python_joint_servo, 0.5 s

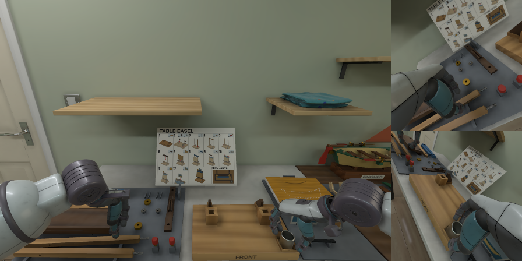R joints 83 72 -61 118 68 -52 16, 670 -296 872, 1 2 -100, 86 51 2, 54, tips 21 20 153, 34 94 155, 8 94 155. L joints 86 58 -58 117 52 -84 55, 694 256 885, -15 0 -99, -99 -4 15, 26, tips 21 -35 154, 30 -81 155, 6 -81 155. Torso joints 398. Base. Head 0 20. Camera 242 0 1389, 94 0 -34, 0 -100 0
right.servo_j([1.456, 1.250, -1.070, 2.055, 1.194, -0.912, 0.277])
right.gripper.move(0.054)
right.move_thumb(0.021, 0.020, 0.153)
right.move_index(0.034, 0.094, 0.155)
right.move_middle(0.008, 0.094, 0.155)
left.servo_j([1.496, 1.008, -1.007, 2.045, 0.904, -1.462, 0.955])
left.gripper.move(0.026)
left.move_thumb(0.021, -0.035, 0.154)
left.move_index(0.030, -0.081, 0.155)
left.move_middle(0.006, -0.081, 0.155)
torso.move(0.398)
base.move(0.000, 0.000, 0.000)
head.move(0.001, 0.350)

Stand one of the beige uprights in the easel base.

right.servo_j([1.457, 1.249, -1.070, 2.054, 1.195, -0.912, 0.276])
right.move_thumb(0.021, 0.021, 0.153)
right.move_index(0.034, 0.095, 0.155)
right.move_middle(0.009, 0.096, 0.155)
left.servo_j([1.471, 0.995, -1.015, 2.026, 0.880, -1.433, 0.957])
head.move(-0.002, 0.351)
